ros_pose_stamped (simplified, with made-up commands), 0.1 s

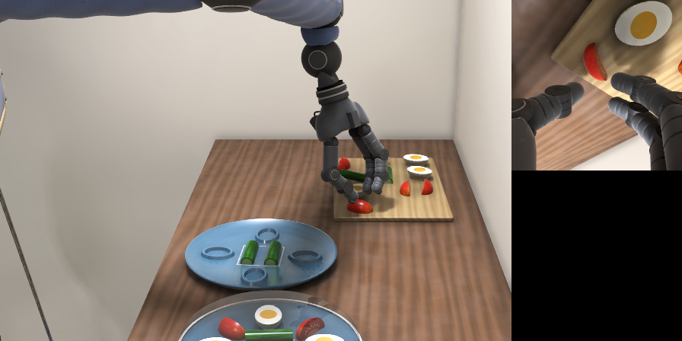R 850 -253 914, 23 -26 -94, 91 39 11, 28, tips 0 -26 176, 15 25 178, -15 25 178. Base. Camera 368 -1653 1529, 18 91 -36, 98 -20 -3
pose: {position: {x: 0.8502, y: -0.2529, z: 0.9138}, orientation: {x: 0.551, y: 0.816, z: -0.044, w: 0.168}}
gripper: {position: 0.0281}
thumb: {thumb_x: 0.0000, thumb_y: -0.0257, thumb_z: 0.1764}
index: {index_x: 0.0152, index_y: 0.0249, index_z: 0.1780}
middle: {middle_x: -0.0152, middle_y: 0.0249, middle_z: 0.1781}
base: {forward: 0.0000, left: 0.0000, turn_left: 0.000}

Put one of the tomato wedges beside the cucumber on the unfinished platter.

pose: {position: {x: 0.8486, y: -0.2524, z: 0.9010}, orientation: {x: 0.568, y: 0.804, z: -0.048, w: 0.167}}
gripper: {position: 0.0268}
thumb: {thumb_x: 0.0000, thumb_y: -0.0259, thumb_z: 0.1773}
index: {index_x: 0.0152, index_y: 0.0248, index_z: 0.1781}
middle: {middle_x: -0.0152, middle_y: 0.0242, middle_z: 0.1781}
